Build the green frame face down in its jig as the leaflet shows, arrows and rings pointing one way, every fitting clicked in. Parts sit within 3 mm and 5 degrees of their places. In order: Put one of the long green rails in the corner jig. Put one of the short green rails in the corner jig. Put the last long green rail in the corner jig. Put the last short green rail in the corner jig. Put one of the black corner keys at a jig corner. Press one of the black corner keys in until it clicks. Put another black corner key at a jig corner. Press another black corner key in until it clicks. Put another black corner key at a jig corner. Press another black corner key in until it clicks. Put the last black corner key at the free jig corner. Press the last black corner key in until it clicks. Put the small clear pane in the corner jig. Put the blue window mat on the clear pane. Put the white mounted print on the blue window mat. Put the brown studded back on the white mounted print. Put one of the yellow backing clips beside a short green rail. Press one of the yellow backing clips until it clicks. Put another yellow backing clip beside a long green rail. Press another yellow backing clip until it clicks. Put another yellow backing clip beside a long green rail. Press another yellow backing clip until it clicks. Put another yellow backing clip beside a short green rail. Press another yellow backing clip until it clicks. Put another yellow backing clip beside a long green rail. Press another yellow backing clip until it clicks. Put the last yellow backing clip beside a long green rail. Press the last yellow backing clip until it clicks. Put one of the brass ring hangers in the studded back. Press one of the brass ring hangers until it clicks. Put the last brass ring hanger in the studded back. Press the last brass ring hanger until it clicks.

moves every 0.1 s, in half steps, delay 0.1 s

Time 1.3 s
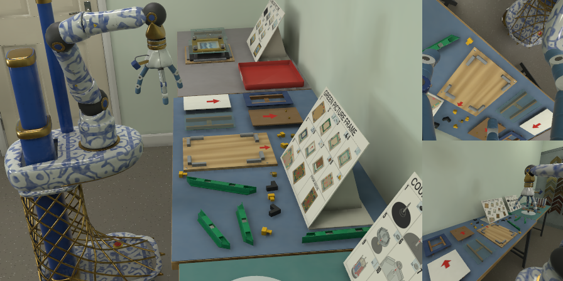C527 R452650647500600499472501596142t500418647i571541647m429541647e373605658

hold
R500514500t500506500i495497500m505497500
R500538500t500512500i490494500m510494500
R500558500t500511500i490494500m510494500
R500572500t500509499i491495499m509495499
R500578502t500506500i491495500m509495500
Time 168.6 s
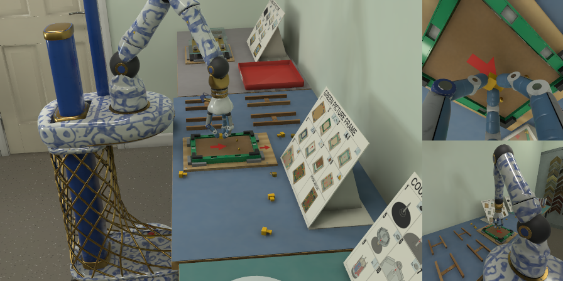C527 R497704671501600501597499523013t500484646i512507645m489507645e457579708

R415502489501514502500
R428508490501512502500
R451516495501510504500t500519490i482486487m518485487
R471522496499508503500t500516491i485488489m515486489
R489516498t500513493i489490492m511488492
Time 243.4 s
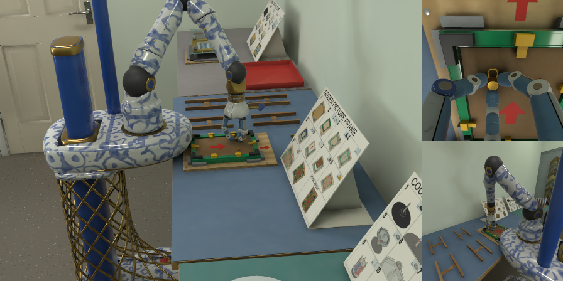C527 R514711680499600500458499409018t500483646i515508647m485509647e469588713

Rt500496500
hold
R500498500
R500488500
R500478500
R504478499
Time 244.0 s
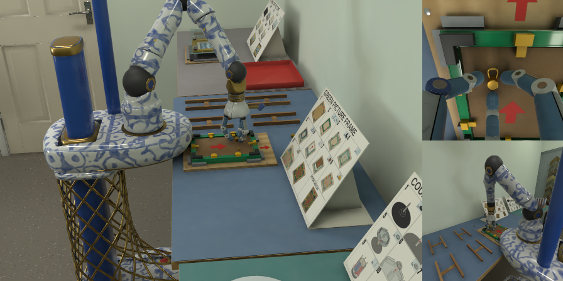C527 R514710680499600500458499409028t500478646i519510647m481511647e468588712

R511486500
R524494502
R530498502
R522500501
hold
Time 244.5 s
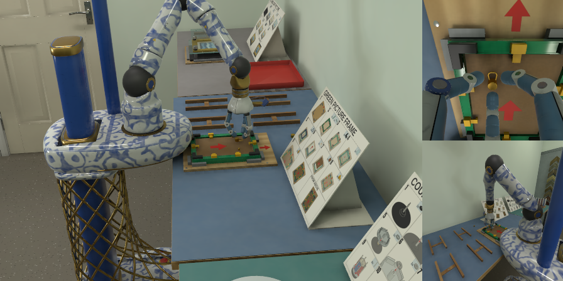C527 R518707680499600500458499409028t500478646i519511647m481511647e468588713

R500500500501500497500
R500500500
hold
hold
R500504500
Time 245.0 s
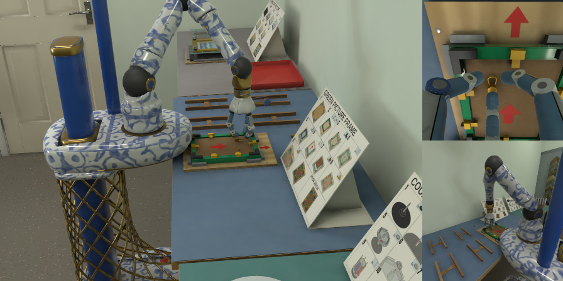C527 R519707680500600500458500409028t500478646i519511647m481511647e469588712

R500510500
R500512500
R500510500
R500512500
R502514499
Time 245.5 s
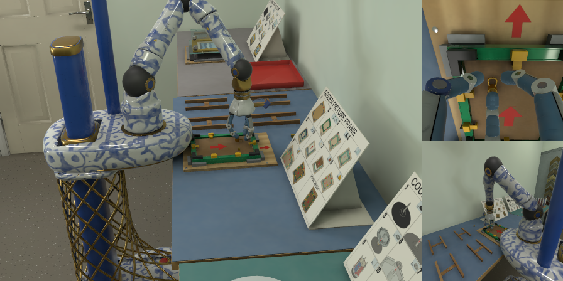C527 R519709680500600500458500409027t500478646i519511647m483510645e470589713

R502516499
R503518501m497502503
Rm497503504
Rm496503505
Rm495504506
Rm494504507
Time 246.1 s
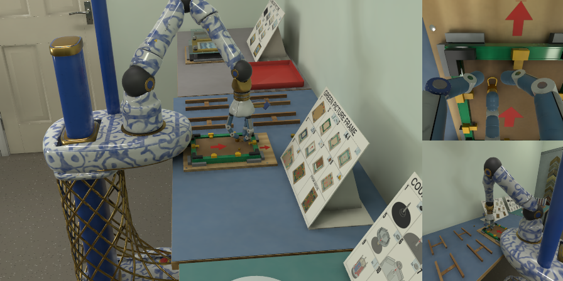C527 R518710680499600500458500409026t500478646i519511647m484509643e471590713

R506512500m494505507
R504494500m493505507
R510476503499502498500m492506507
R535472513499512498500
R562478524499526498500m500500499
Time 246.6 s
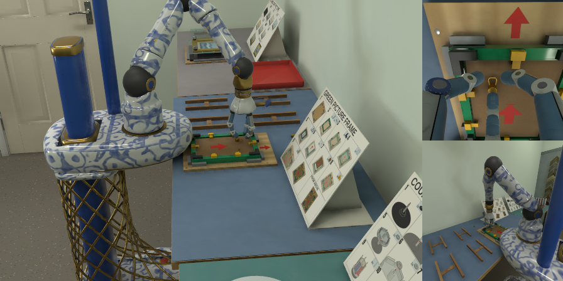C527 R520706680499600500456499410031t500478646i519511647m477514650e469589713

R585490533500534500500m504497497e532548533
R597496537500538500500m504497496
R601498537499540498500
R599500538501538497500
R599504538501538497500
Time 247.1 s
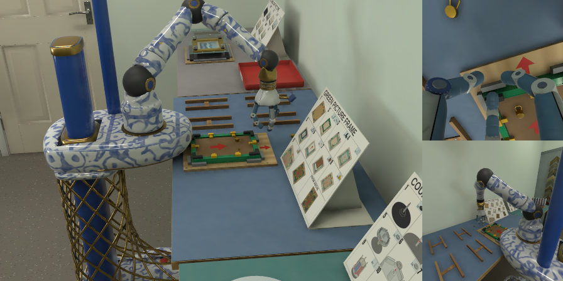C527 R544705690499600499429498430028t500478646i519511647m481511647e478601720

R594510535501538497500
R581522530501534497500
R564532523501528497500
R540536515501522497500
R520534508501516497500e515534501
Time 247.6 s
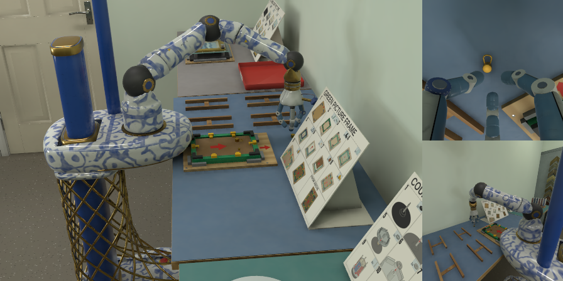C527 R566710698498600499411498454028t500478646i519511647m481511646e491618718

R508520504501510497500e506520504
R502508499
R500500500502500499500
hold
hold
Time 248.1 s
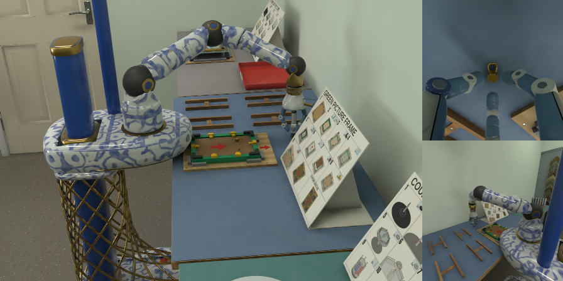C527 R567714698499600500408499460028t500478646i519511647m481511646e493623718

R499510498499496498500
R501520497499494498500
R501520497
R499516498
R499510498
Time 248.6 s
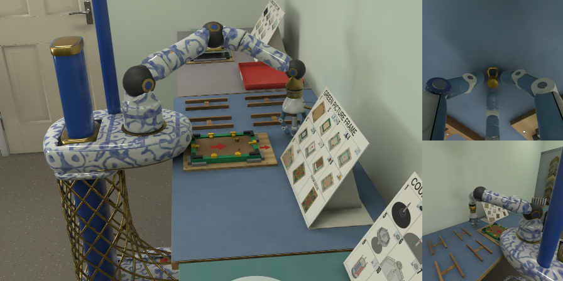C527 R567718698500600500410499457028t500478646i519511647m481511646e494624718

hold
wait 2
Rt500505500i496498500m505498500
Rm509495500
Rt500505500i495498500m504498500
Rt500505500i495497500m504497500
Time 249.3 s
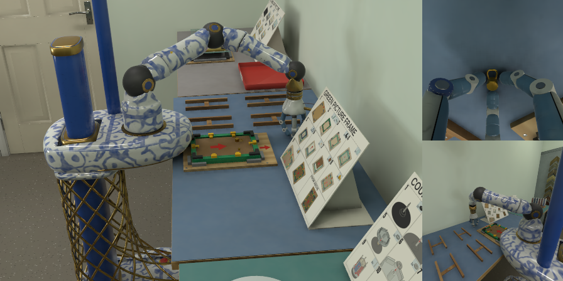C527 R567719698500600500409500457021t500482646i516509647m484509647e494625718

Rt500505500m503498500
Rt500503499i496497498m505497498
Rt500505497i492495495m509495495
Rm509495495
R498488501
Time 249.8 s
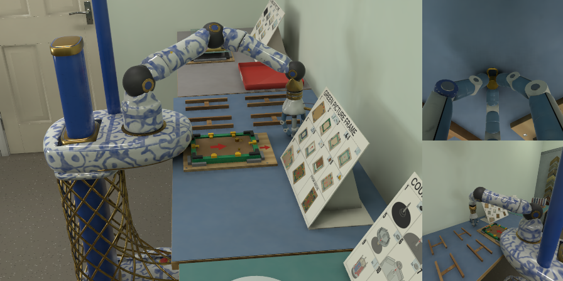C527 R567719698500600500409500457012t500485646i512507646m488507646e494625718

R497466499m507496496
R486448490500494500500i494497497
R469440480500484500500
R447446466500476500500e465440502
R429462452501472502500e460440502
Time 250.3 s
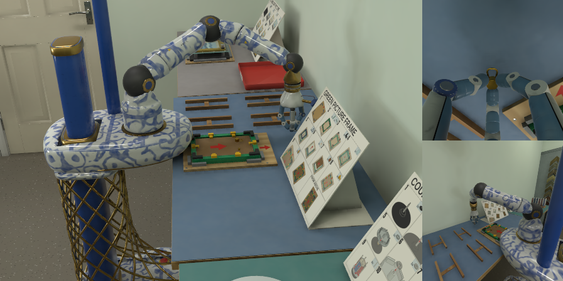C527 R564709696500600500412500452012t500485646i512507646m489506646e490617718

R417480443501470502500
R413494438499470503500
R411500437499468503500
R409500440499468503500
R409500440499470503500
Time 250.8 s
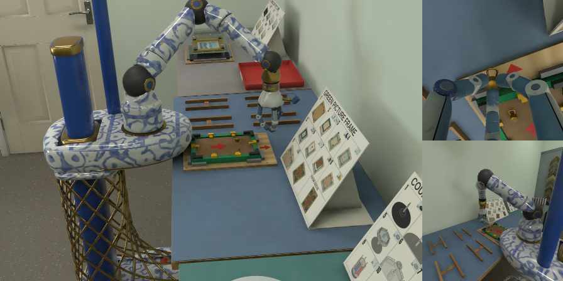C527 R542703681501600501429501430012t500485646i512507646m489506646e480600716

R411502439498470501500e474456471
R420504445498470501500
R431506451499474503500
R447512462499480503500
R466522476498486501500
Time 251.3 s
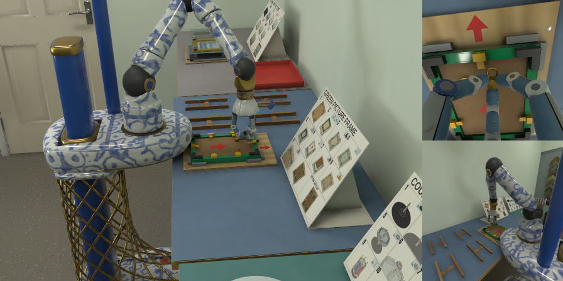C527 R520704666500600501450501413012t500485646i512507646m489506646e473587707

R482522487498490501500
hold
Rt500506497m506495497
hold
hold
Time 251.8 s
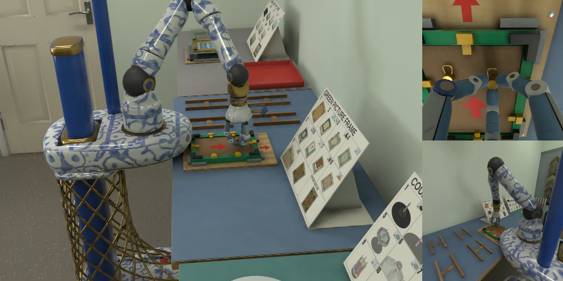C527 R515707663500600500457500410012t500485646i512507646m489506646e475586704

R497506497
R494510496
R497510497
R500506500
R500506500i495495497m508496496
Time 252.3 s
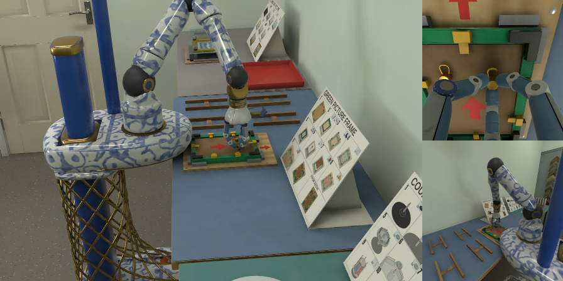C527 R514709662500600500457500410012t500486646i512507646m488506646e476587703

R500508500
R500508500
R500506500
hold
hold
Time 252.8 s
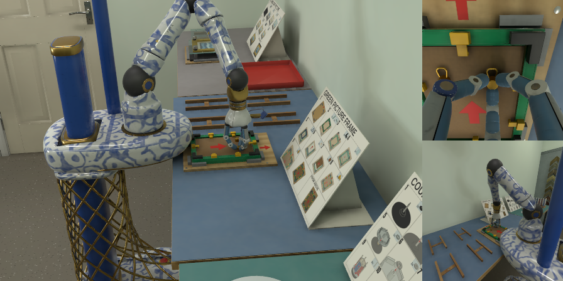C527 R515711662500600500457500410012t500486646i513506646m489506646e477588703

hold
R500500500500504500500
R500500500500508500500i494497497
hold
hold
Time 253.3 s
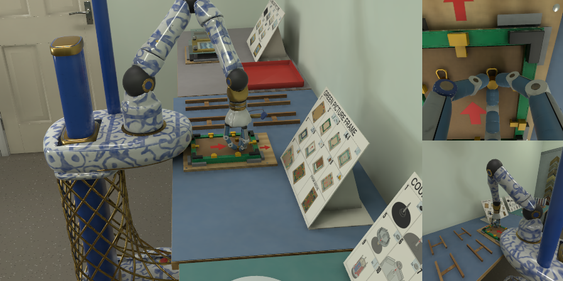C527 R515711662500600500454500411012t500486646i513506646m489506646e477588703

Rt500504498i495498497m505496497
Rt500501499i498499499m502499499
Rt500499500i501500500m499500500
Rt500499500i501500500m499501500
Rt500498500i502501500m498501500
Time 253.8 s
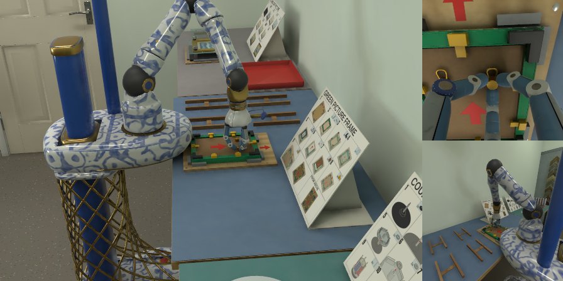C527 R515711662500600500454500411015t500484646i514507646m487507646e477588703

Rt500498500i502501500m498501500
Rt500495500i505503500m495503500
Rm495503500
hold
Ri502502500
R500496500
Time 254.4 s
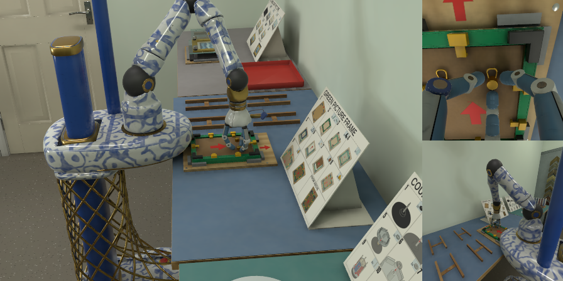C527 R515711662500600500454500411026t500479646i518510646m482510646e477588703

R500486500
R500478500
R504480500
R513486500
R524494502
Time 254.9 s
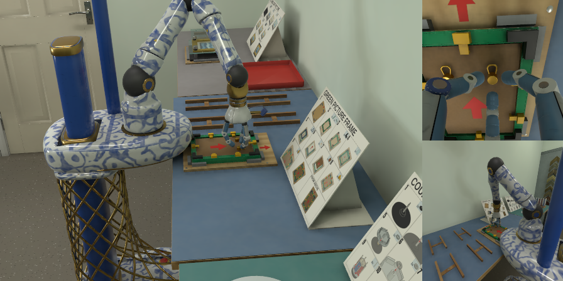C527 R515708662500600500454500411028t500479646i519511646m481510646e475586704

R532500501
R522500501
R506500500
hold
hold
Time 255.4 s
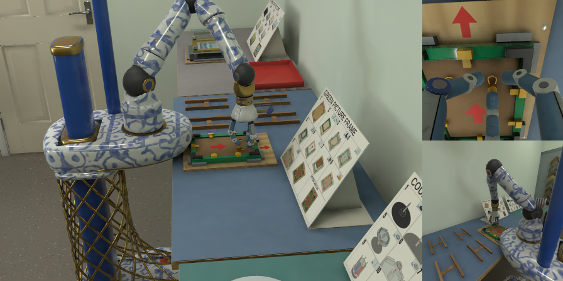C527 R520707662500600500454500411028t500479646i519511646m481510646e477588704

R502504499
R502510499
R500512500
R501510502
R501510502t500499501m499501501
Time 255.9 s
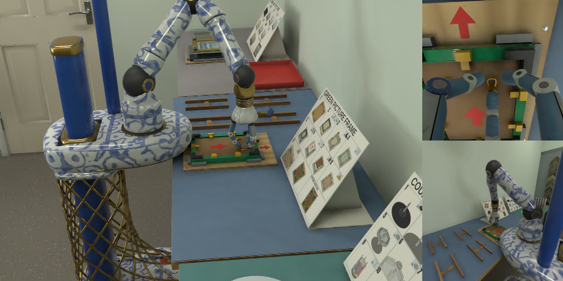C527 R520709662500600500454500411027t500479646i519511646m482510646e478589704

R503514501
R502516499m497502502
R503518501m496502503
Rm496503504
Rm495503506
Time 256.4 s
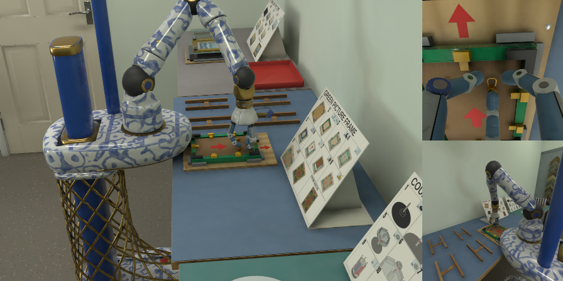C527 R520710662499600500454499411027t500478647i519511646m484509643e479590704

Rm494503506
Rm493504507
R504514500
R504502500m492505507
R503490501m491505507e489494504
R501480502m492505506
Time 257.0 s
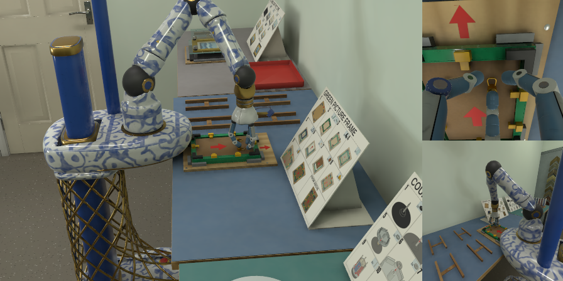C527 R520709662499600500454499411028t500478647i519511646m482510647e479590704

R498472501m493504503
R499480498m501499498
R500494500m505497496
Rm505497496
hold
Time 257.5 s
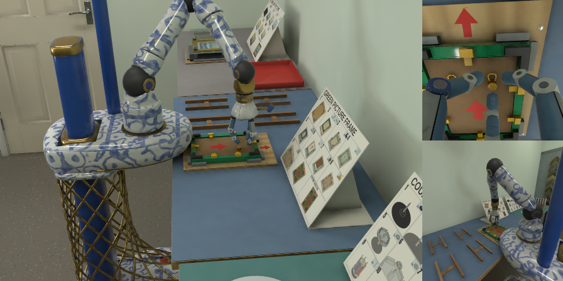C527 R520705663500600500454500411030t500478647i519511646m479512648e476588705

R499498498t500498500i502501501m499501499
R500490500t500492500i507504501m493504500
R500480500t500487500i511507501m489507500
R500474500t500484500i514508500m486508500
R500472500t500483500i516509500m484509500
R500468500t500483500i516509500m484509500
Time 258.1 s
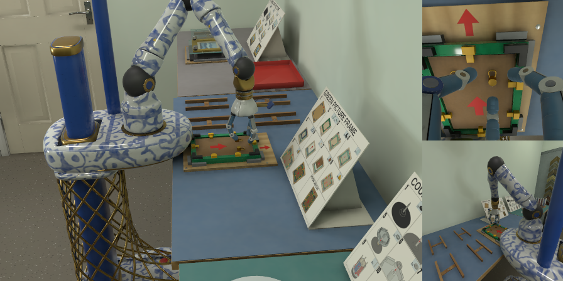C527 R520700662500600500454500411058t500462647i531518647m469518647e472585704

R498464501t500482500i516510500m484510500
R498460501t500482499i516510499m484510499
R499456503t500482499i516510499m484509499
R500454504t500484500i517509500m484509500
R500454504t500484500i516509500m484509500
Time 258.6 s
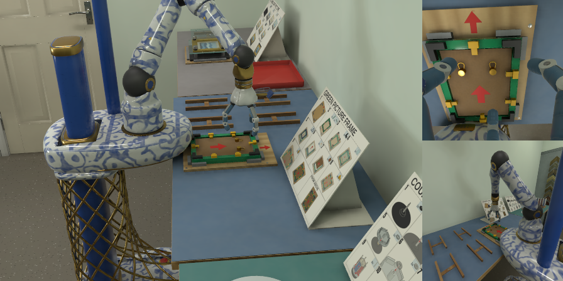C527 R520690663500600500454500411109t500437647i553531647m447531647e466581704

R498458505t500487500i512507500m488507500
R499462509m493504500e479494506
R499470513t500496500
R498478518t500499500
R497488520
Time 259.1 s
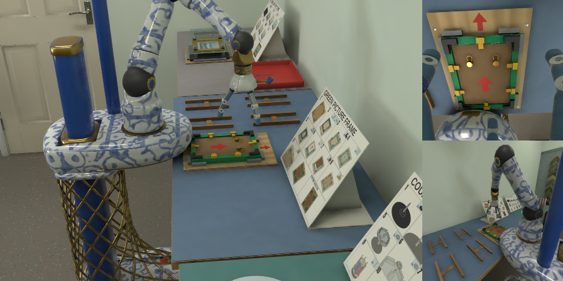C527 R520679665500600500454500411142t500418647i571541647m429541647e459578704

R498496522
R497500520
R497500516
hold
hold
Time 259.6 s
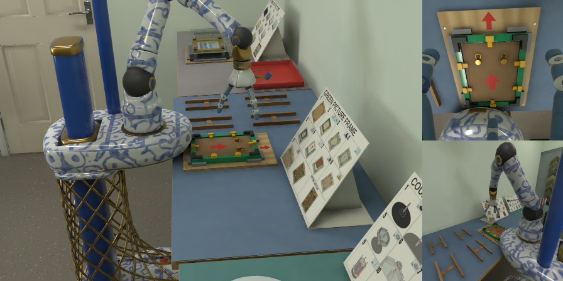C527 R519678671500600499454500411142t500418647i571541647m429541647e455578706

hold
R500500500
hold
hold
hold
